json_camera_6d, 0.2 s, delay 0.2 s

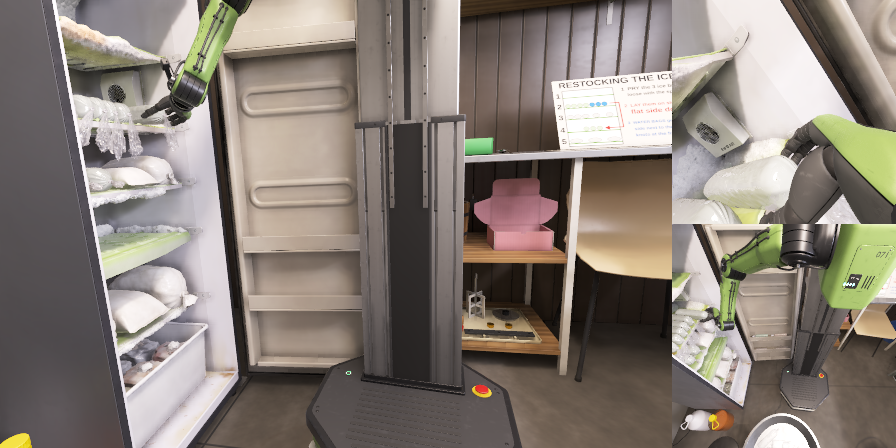R -528 -319 1049, -91 31 29, 21 -26 94, 69, tips 15 5 124, 21 89 126, 4 88 125, -12 89 122. Base. Camera 882, -5 -98 -19
{"arm": {"position": [-0.528, -0.319, 1.049], "rotation": [-0.367, -0.914, -0.174, 0.207, -0.263, 0.942], "gripper": 0.069, "thumb": [0.015, 0.005, 0.124], "index": [0.021, 0.089, 0.126], "middle": [0.004, 0.088, 0.125], "ring": [-0.012, 0.089, 0.122]}, "base": [0.000, 0.000, 0.000]}

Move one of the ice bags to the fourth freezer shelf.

{"arm": {"position": [-0.549, -0.317, 1.055], "rotation": [-0.370, -0.913, -0.172, 0.206, -0.261, 0.943], "gripper": 0.069, "thumb": [0.015, 0.005, 0.125], "index": [0.021, 0.089, 0.126], "middle": [0.004, 0.088, 0.125], "ring": [-0.012, 0.090, 0.122]}, "base": [0.000, 0.000, 0.000]}
